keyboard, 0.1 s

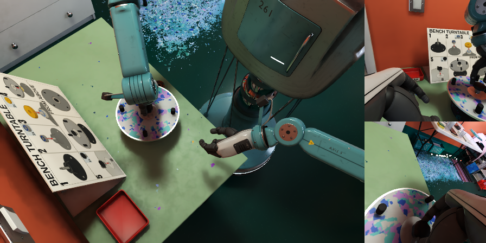R -76 780 400, -4 98 -21, 20 21 96, 16, tips 15 25 124, 16 69 125, 7 44 71. L 106 747 291, -50 71 50, 71 0 70, 17, tips 16 -25 124, 15 -70 126, 7 -44 74. Base. Camera 899, 4 91 41, 100 -4 0

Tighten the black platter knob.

R> s1 e13 x15 L> x1
